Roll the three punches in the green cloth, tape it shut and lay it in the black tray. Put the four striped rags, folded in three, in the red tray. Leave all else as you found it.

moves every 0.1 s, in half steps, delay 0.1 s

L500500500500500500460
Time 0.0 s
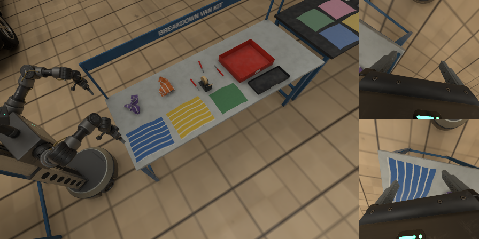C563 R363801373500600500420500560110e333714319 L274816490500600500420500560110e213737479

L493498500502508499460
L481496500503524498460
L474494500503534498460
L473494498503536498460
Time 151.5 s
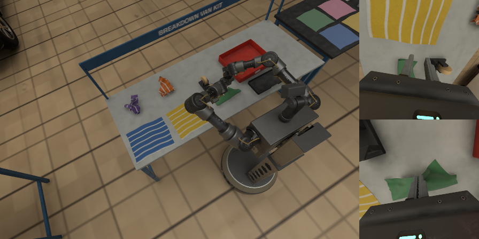C563 R567836493500600500589500545002e626743478 L528816454481593533455463581028e502728392

R494520506
R499522506
R499522506
R499524503
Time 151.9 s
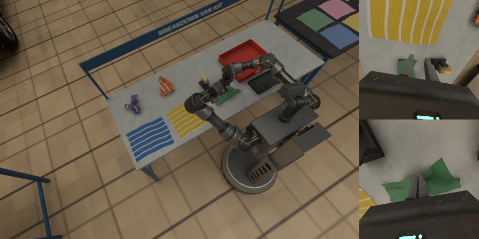C563 R567841495500600500589500545002e625747479 L528816454481593532455463581028e502728392

R502522503
R504522502
R506522501
R507522500
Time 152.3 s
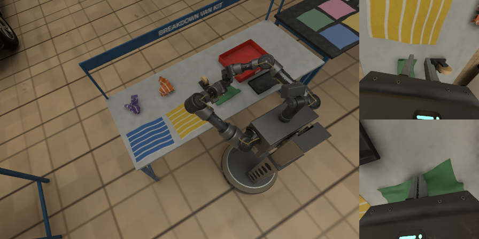C563 R567846495500600500589500545002e624751480 L528816454481593533455463581028e502728392

R506516501
R504512500
hold
R502502499
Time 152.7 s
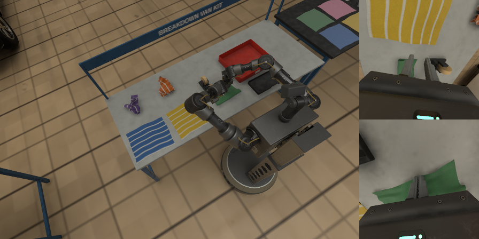C563 R568849495500600500589500545002e625753481 L528816454481593533455463581028e502728392

hold
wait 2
R500500500500500500532
hold
hold
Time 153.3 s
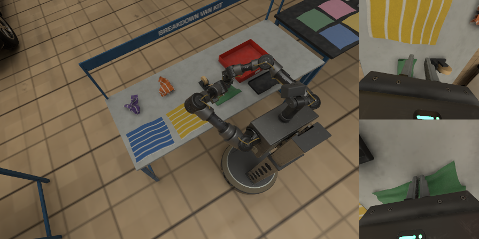C563 R568849495500600500589500545013e625753482 L528816454481593533455463581028e502728392

hold
hold
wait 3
R500492500500500500510
R500484500
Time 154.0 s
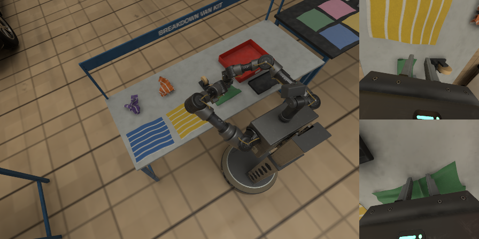C563 R568849495500600500589500545034e625753482 L528816454481593533455463581028e502728392

R502476499
R501472497
R497470492
R496474486
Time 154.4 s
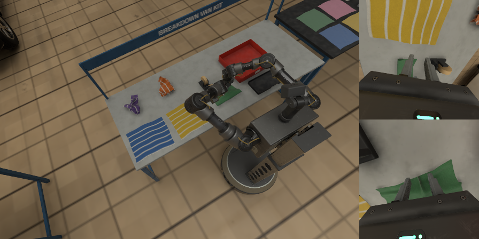C563 R568844495500600501589500545044e625750481 L528816454481593533455463581028e502728392

R496478479
R498486475
R500492471
R502496470
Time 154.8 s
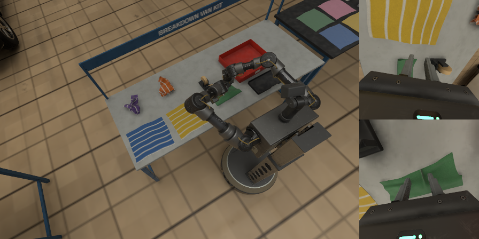C563 R567840490500600501589500545044e626747480 L528816454481593533455463581028e502728392

R503498475
R503498482
R502500489
hold
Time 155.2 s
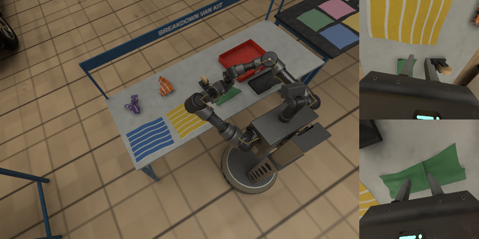C563 R568839486500600501589500545044e626745480 L528816454481593533455463581028e502728392

hold
hold
R501502494498498501500
R501504490498496501500
R503510486499494498500
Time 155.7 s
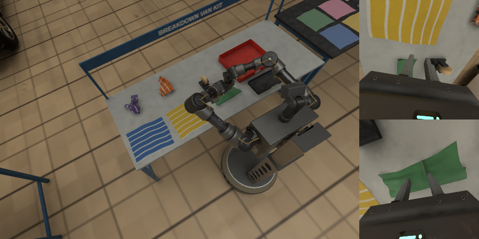C563 R568840485499600500589501545044e626745480 L528816454481593533455463581028e502728392

R502514484499492498500
R502516484500492500500
R501518490500494500500
R501516494
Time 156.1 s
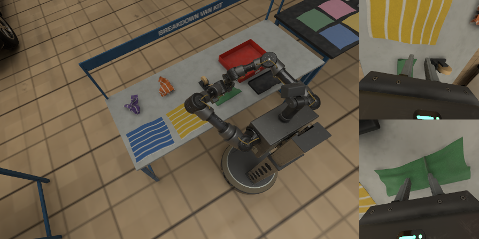C563 R568843482500600500587500550044e626747480 L528816454481593533455463581028e502728392

R501512497
R501506497
hold
R500500500
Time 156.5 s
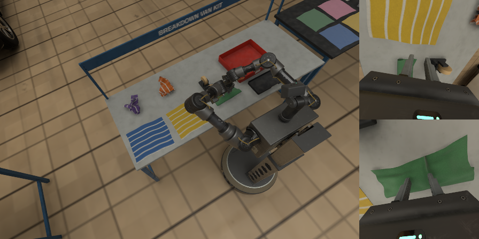C563 R568845481500600499586500551044e625748480 L528816454481593532455463581028e502728392

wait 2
R500502500
R500506500
R502506499
R502506499
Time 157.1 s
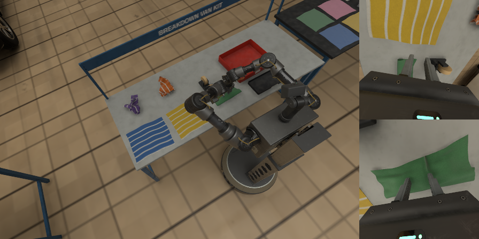C563 R568846481500600499586500551044e625749480 L528816454481593533455463581028e502728392

R500506500
R500508500
hold
hold
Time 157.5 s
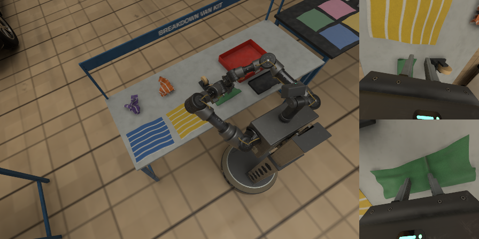C563 R568846481500600500586500551044e625749480 L528816454481593533455462581028e502728392

R502508496
R505506492
R507506488
R509506487
R510506486
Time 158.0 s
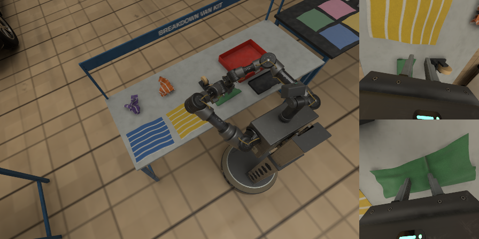C563 R569846480500600500586500551044e626749481 L528816454481593533455463581028e502728392

R510506486
R510506486
R509506485
R507506486
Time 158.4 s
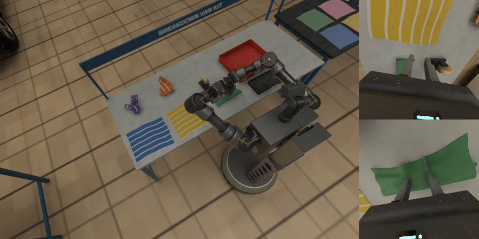C563 R571846477500600500586500551044e627748481 L528816454481593533455463581028e502728392

R510506486
R510506486
R510506486
R507506488
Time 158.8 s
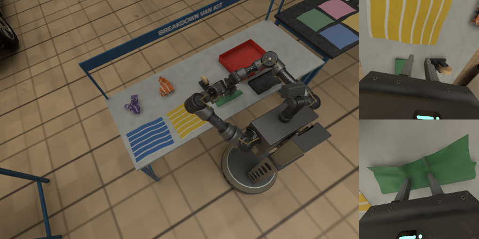C563 R572846475500600500586500551044e627748482 L528816454481593533455462581028e502728392

hold
R502506496
hold
hold
hold
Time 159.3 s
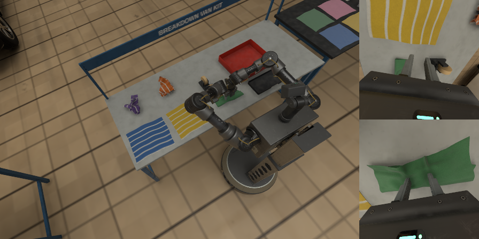C563 R573846474500600500586500551044e628748482 L528816454481593533455462581028e502728392

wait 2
R500506500
R497506507
R495506510
R493504514
R491506515
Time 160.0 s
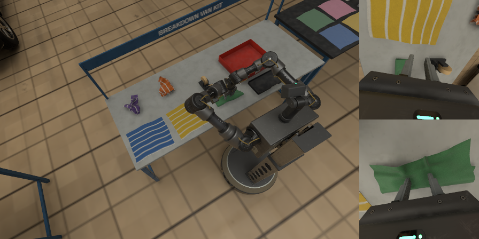C563 R572846475500600500586500551044e627748482 L528816454481593533455462581028e502728392

R491506515
R493506514
R493504514
R491504515
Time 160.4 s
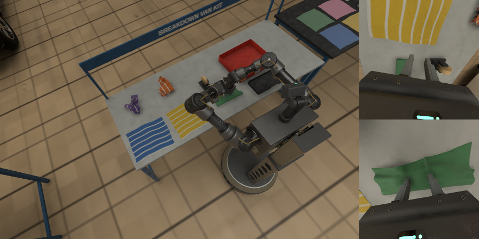C563 R570846478501600500586500551044e626749481 L528816454481593533455462581028e502728392

R491506515
R492506517
R493506514
R494506513
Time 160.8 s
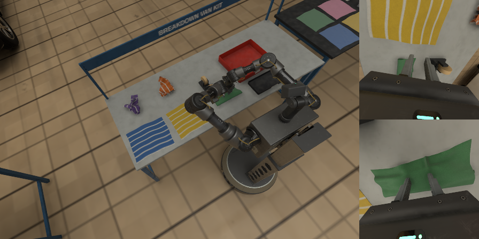C563 R569846480500600499586500551044e625749481 L528816454481593533455462581028e502728392

hold
hold
hold
hold
R500486500500500500538
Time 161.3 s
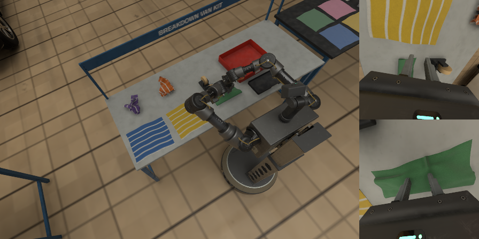C563 R568846481500600499586500551044e625750480 L528816454481593533455462581028e502728392

R501472502500502500500
R500472500501512502500
R502480496500524500500
R502486496500532500500
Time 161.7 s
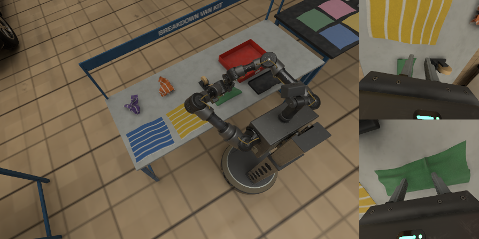C563 R568842482500600500588500548069e626747480 L528816454481593532455463581028e502728392

R502490496500534500500
R504492495500536500500
R503492493500536500500
R503494493500536500500
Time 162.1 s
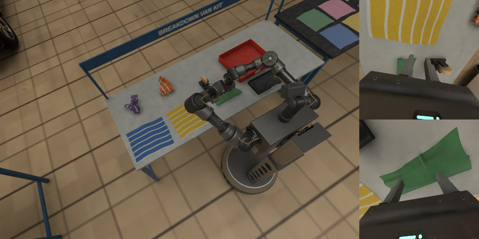C563 R569840481500600500597500525082e627747481 L528816454481593533455463581028e502728392

R503496493500536500500
R503496493502536499500
R503498493500536500500
R503498493500534500500
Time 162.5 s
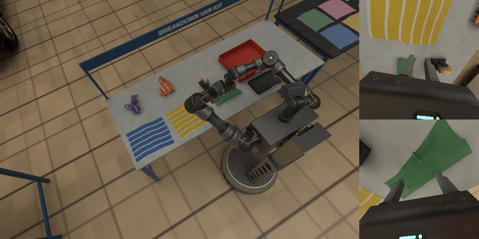C563 R569838479500600500600500499082e628748482 L528816454481593533455463581028e502728392

R504500495500534500500
R502500496500536500500
R502500496500536500500
R502500496500536500500e497502499
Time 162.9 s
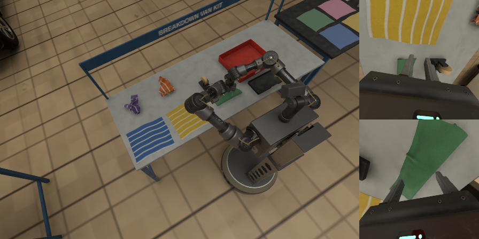C563 R570838478500600500596500473082e629750484 L528816454481593533455463581028e502728392

R503502498500536500500e498494497
R501502497500536500500e500490496
R501502497500536500500
R502502496500534500500
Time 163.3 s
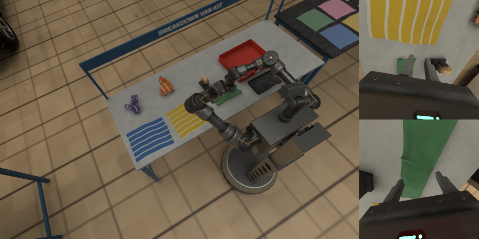C563 R570839478500600500586501449082e629749483 L528816454481593532455463581028e502728392

R502504499500534500500
R502506499500536500500
R502506499500536500500e499498498
R502506499500536500500e497492495
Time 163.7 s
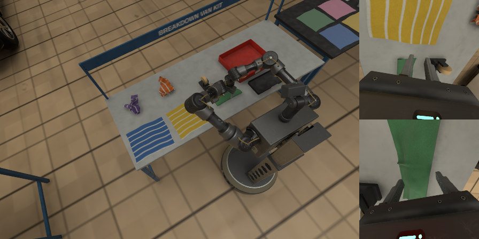C563 R570839477500600501570501429082e629751484 L528816454481593533455463581028e502728392

R501506497500534500500
R501508497500524500500
R500512500500514500500
R501518502
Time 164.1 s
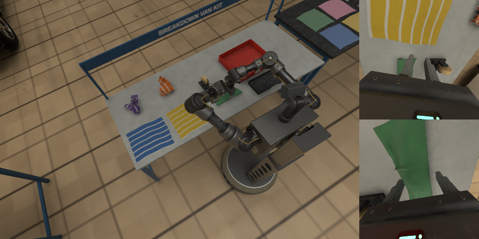C563 R571841477500600501552501414082e628751484 L528816454481593533455462581028e502728392

R500524500
R500528500
R500530500
R500526500
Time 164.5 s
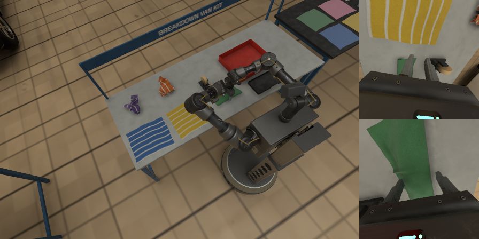C563 R570846477500600501549500413082e628755484 L528816454481593533455463581028e502728392

R500520500
R500510500
hold
hold
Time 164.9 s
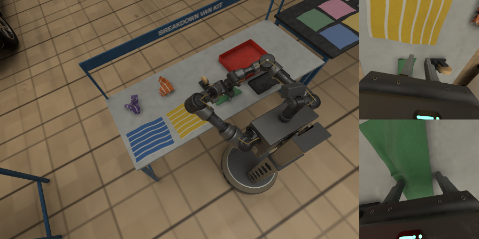C563 R570850477500600501549501413082e627758485 L528816454481593533455463581028e502728392

hold
R500502500499500498497
hold
hold
R502502499498500501500
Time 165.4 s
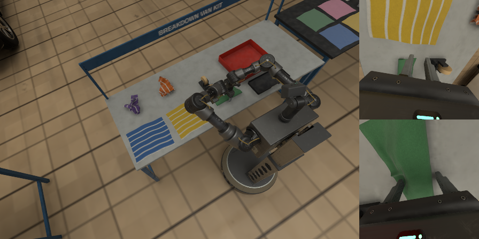C563 R570850477500600501549500413079e627758485 L528816454481593533455462581028e502728392

R502502499498500501497e503494501
hold
R500502500500500500497
R500502500
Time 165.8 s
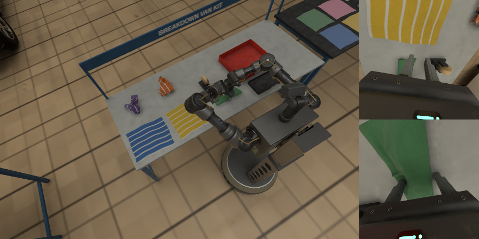C563 R571850477500600500549500413073e627757485 L528816454481593533455462581028e502728392

R500502500499500498497
hold
R502502499500500500497
hold
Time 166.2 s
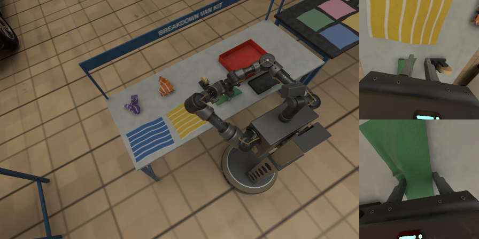C563 R570850477500600501549500413067e627757484 L528816454481593533455463581028e502728392

R500502500499500498497
hold
R500502500500500500497
hold
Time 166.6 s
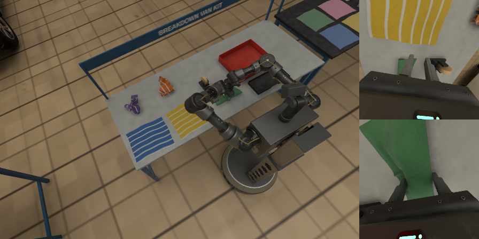C563 R570850477500600501549500413061e627757484 L528816454481593533455463581028e502728392

R502502499498500501497
hold
R500502500499500498497
hold
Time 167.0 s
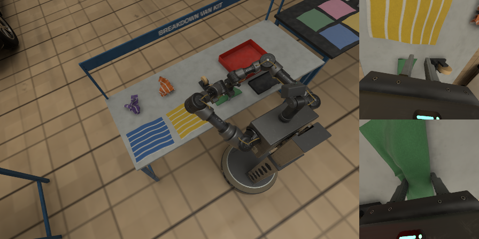C563 R571850477499600500549501413055e627757485 L528816454481593533455463581028e502728392

R500502500500500500497
hold
R502502499500500500497
hold
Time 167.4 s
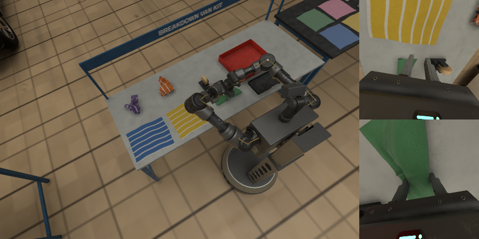C563 R570850477500600501549501413050e627757485 L528816454481593533455463581028e502728392

R500502500499500498497
hold
R500502500499498498497
hold
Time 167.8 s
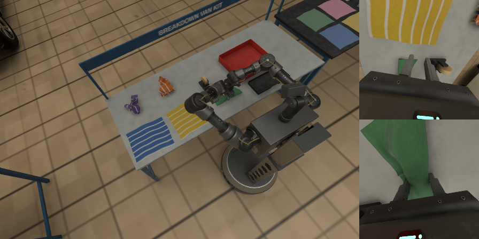C563 R570850477500600501549500413047e627757485 L528816454481593533455462581028e502728392

R500502500500500500500
hold
hold
hold
R502500499
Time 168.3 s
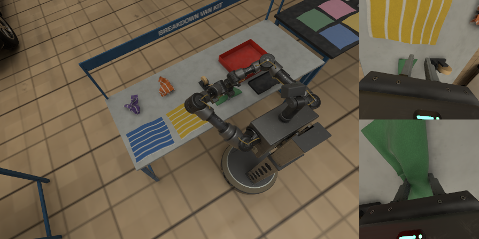C563 R570850477500600501549501413047e627757484 L528816454481593533455463581028e502728392

hold
R500496500
R500492500
R499490498
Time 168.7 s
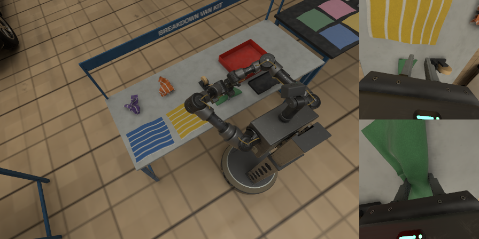C563 R571849477500600501550501413046e627757485 L528816454481593533455463581028e502728392

R499488498498500501497
R501486497498500501496
R502486496500500500508
R504484495
